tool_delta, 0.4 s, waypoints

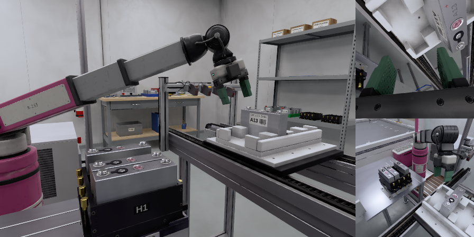R 181 39 652, 33 94 -10, 93 -31 19, 64. Camera 1071, 0 16 99, 100 0 0

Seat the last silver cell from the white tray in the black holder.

R535585529532524461500
